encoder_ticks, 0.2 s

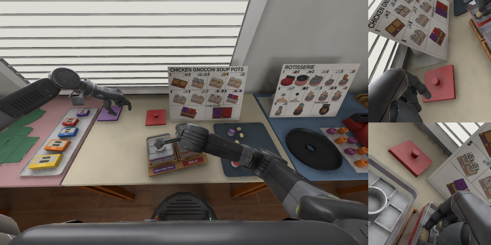R joints 42 17 -64 125 15 -104 60, 365 9 89, 0 0 -100, 97 23 0, 9, tips 14 30 124, 15 63 126, 7 44 68, -10 41 60, -21 40 55. L joints 79 65 -77 94 106 -60 -38, 489 290 162, 1 -1 -100, -50 87 -1, 33, tips 15 -13 124, 15 -80 125, 6 -43 74, -10 -41 66, -21 -39 60. Torso joints 303. Base. Head -1 50. Camera 84 1 587, 62 -1 -79, -1 -100 0
2531,2236,1320,3471,2215,864,2725,9,14,30,124,15,63,126,7,44,68,-10,41,60,-21,40,55,2944,2791,1173,3118,3257,1363,1618,33,15,-13,124,15,-80,125,6,-43,74,-10,-41,66,-21,-39,60,303,0,0,2048,2042,2617

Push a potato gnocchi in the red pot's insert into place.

2538,2231,1327,3476,2224,850,2723,14,15,25,124,15,68,126,7,44,68,-10,41,61,-21,40,55,2944,2791,1173,3118,3257,1363,1618,34,15,-13,124,15,-81,125,6,-44,73,-10,-41,66,-21,-39,60,303,0,0,2048,2042,2617
